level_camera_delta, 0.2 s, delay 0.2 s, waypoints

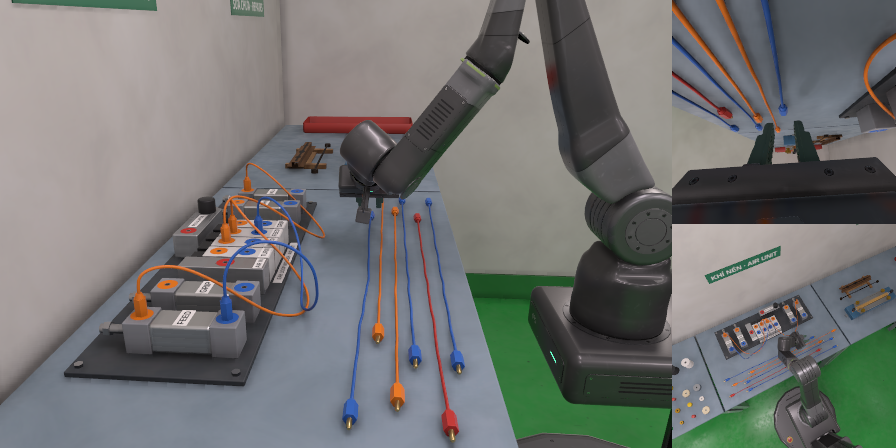R 66 337 1051, 6 64 76, -100 0 8, 24. Base. Camera 1194, 0 34 94, 100 1 0

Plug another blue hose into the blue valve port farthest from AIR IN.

R502509520500500500500 B500500500
